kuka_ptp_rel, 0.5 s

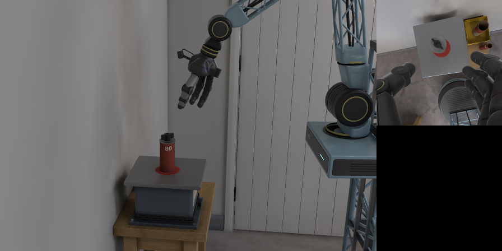R joints -3 2 -3 123 0 32 111, 626 0 442, 38 0 -93, -33 -93 -14, 88, tips 0 -57 176, 30 64 179, 0 55 179, -30 65 178. Torso joints 495. Camera 627 1778 952, 0 -95 -32, -100 0 1

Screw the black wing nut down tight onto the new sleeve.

PTP_REL {A1 -0.01, A2 -0.43, A3 0.01, A4 0.58, A5 -0.06, A6 -0.85, A7 0.01}
GRIP(89.4)
SET_index({index_x 0.0, index_y -4.6, index_z -0.1})
SET_ring({ring_x 0.0, ring_y -4.8, ring_z -0.1})
